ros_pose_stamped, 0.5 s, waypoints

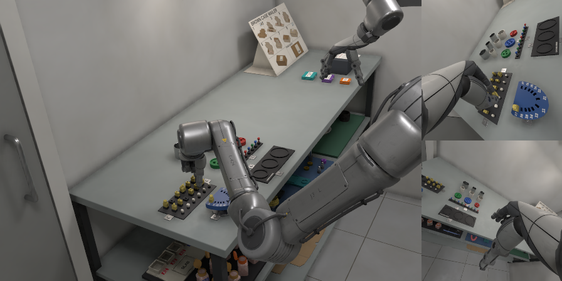R 515 -249 308, 0 0 -100, 100 0 0, 104, tips 9 -10 133, 25 112 135, 7 113 135, -11 113 131. L 706 206 99, 0 0 -100, -85 53 0, 2, tips 16 -38 134, 17 -64 135, 7 -49 70, -11 -46 62. Base. Camera -137 938 843, 64 -60 -48, -72 -69 -8
right_pose: {position: {x: 0.5148, y: -0.2491, z: 0.3084}, orientation: {x: -0.707, y: -0.707, z: 0.001, w: 0.001}}
right_gripper: {position: 0.1037}
right_thumb: {thumb_x: 0.0088, thumb_y: -0.0100, thumb_z: 0.1331}
right_index: {index_x: 0.0249, index_y: 0.1122, index_z: 0.1349}
right_middle: {middle_x: 0.0065, middle_y: 0.1127, middle_z: 0.1353}
right_ring: {ring_x: -0.0114, ring_y: 0.1131, ring_z: 0.1313}
left_pose: {position: {x: 0.7065, y: 0.2062, z: 0.0992}, orientation: {x: -0.484, y: 0.875, z: 0.002, w: 0.001}}
left_gripper: {position: 0.0022}
left_thumb: {thumb_x: 0.0164, thumb_y: -0.0376, thumb_z: 0.1344}
left_index: {index_x: 0.0170, index_y: -0.0636, index_z: 0.1355}
left_middle: {middle_x: 0.0070, middle_y: -0.0485, middle_z: 0.0701}
left_ring: {ring_x: -0.0110, ring_y: -0.0456, ring_z: 0.0616}
base: {forward: 0.0000, left: 0.0000, turn_left: 0.000}

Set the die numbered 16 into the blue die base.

right_pose: {position: {x: 0.5148, y: -0.2493, z: 0.3083}, orientation: {x: -0.707, y: -0.707, z: 0.000, w: 0.000}}
left_pose: {position: {x: 0.6692, y: 0.2029, z: 0.0988}, orientation: {x: -0.320, y: 0.948, z: -0.001, w: -0.001}}
left_gripper: {position: 0.0006}
left_thumb: {thumb_x: 0.0164, thumb_y: -0.0445, thumb_z: 0.1327}
left_index: {index_x: 0.0180, index_y: -0.0569, index_z: 0.1335}
left_middle: {middle_x: 0.0069, middle_y: -0.0485, middle_z: 0.0700}
left_ring: {ring_x: -0.0109, ring_y: -0.0453, ring_z: 0.0621}
base: {forward: -0.0001, left: -0.0003, turn_left: 0.000}
